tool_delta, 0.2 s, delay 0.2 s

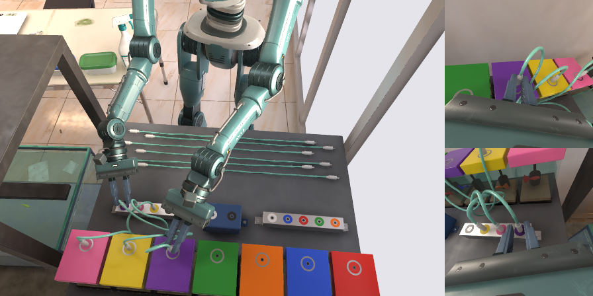R -299 825 338, 13 58 -81, -99 0 -15, 22. L -122 710 179, -40 50 -77, -89 -1 46, 10. Base. Camera 881, -1 85 53, 100 1 0

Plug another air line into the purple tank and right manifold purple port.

R500500500 L488500505500507500490
